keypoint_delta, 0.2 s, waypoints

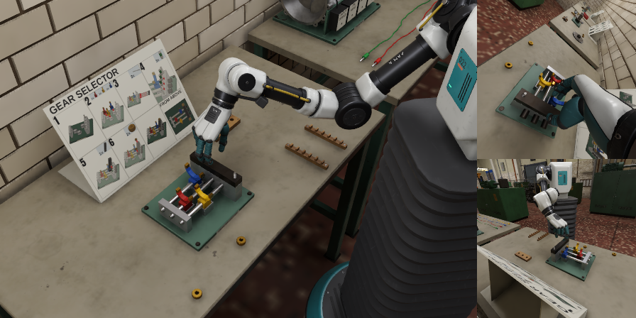R -54 961 948, 0 100 0, -62 0 -78, 40, tips 15 19 125, 23 74 126, 6 74 126, -10 40 66, -21 39 59. Base. Camera 1954, 1 72 69, 100 -1 0

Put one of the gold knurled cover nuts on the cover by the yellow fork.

R503499504496500495502500502t500500500i500500500m500501500r500500500l501500499 B506509513
